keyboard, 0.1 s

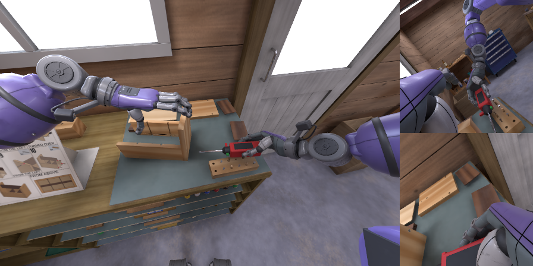R 151 387 276, -87 49 0, 22 39 89, 32, tips -5 21 121, 22 65 125, 5 73 125, -12 79 122. L -99 271 261, 40 91 1, -91 40 -3, 96, tips 15 36 107, 21 -130 107, 4 -130 108, -13 -131 104. Base. Head 0 49. Camera 500, 0 75 66, 100 0 0

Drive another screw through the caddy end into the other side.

R> d6 r15 i1 l1 x15 L> a10 w2 k1 q3 j1
